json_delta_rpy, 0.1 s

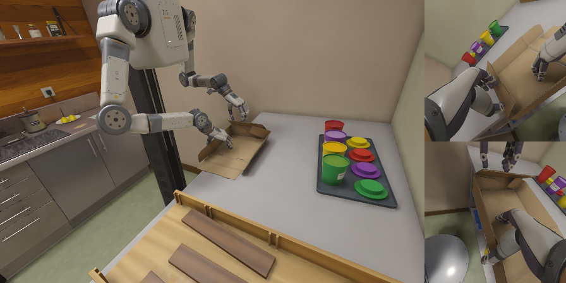R 277 -44 25, -21 14 -97, 79 61 -9, 96, tips 15 -9 123, 21 105 124, 4 107 125, -12 107 121, -28 104 102. L 346 110 113, 6 -2 -100, -93 35 -6, 45, tips 16 -18 124, 21 -79 125, 4 -78 125, -12 -77 122, -28 -80 109. Base. Camera 609 -816 512, -37 80 -48, 93 36 -13

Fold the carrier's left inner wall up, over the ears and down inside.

{"right": {"grip": 0.89}, "left": {"position": {"x": 1.3, "y": 0.3, "z": -1.3}, "rotation": {"roll": 0.1, "pitch": 0.0, "yaw": -3.9}}}
